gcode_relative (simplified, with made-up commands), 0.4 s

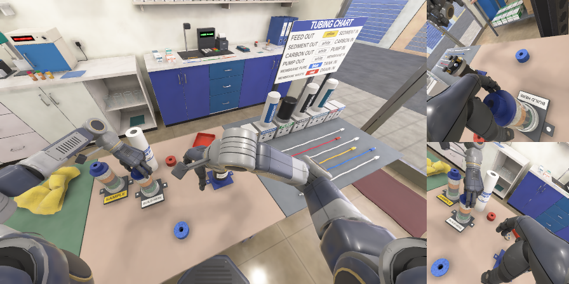R 358 62 1191, -9 16 -98, 85 52 1, 83, tips 15 -2 125, 23 96 125, 6 96 125, -10 40 66, -21 39 60. L 457 332 1047, 0 1 -100, 28 96 1, 78, tips 15 0 124, 24 -93 126, 6 -93 125, -10 -40 61, -21 -39 55. Base. Head 0 46. Camera 115 3 1592, 70 0 -72, 0 -100 0

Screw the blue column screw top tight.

T1 G91 G1 X0.0 Y-0.3 Z0.0 A0.0 B0.0 C0.0 S83.1
T2 G91 G1 X-1.0 Y0.0 Z0.2 A0.1 B-0.2 C46.4 S77.8
T2 M100 (ring) 0.1 -0.7 2.5
T2 M100 (little) -0.5 -0.2 2.7
